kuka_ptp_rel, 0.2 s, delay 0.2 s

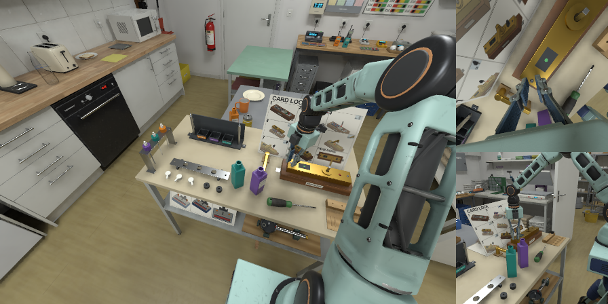R joints 9 39 18 95 -15 49 -123, 556 34 92, 0 0 -100, -67 -74 0, 19. Torso joints 405. Base. Camera -4 159 681, 65 21 -73, 30 -95 0

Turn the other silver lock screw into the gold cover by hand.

PTP_REL {A1 1.10, A2 0.35, A3 1.73, A4 0.00, A5 -1.62, A6 0.35, A7 -6.84}
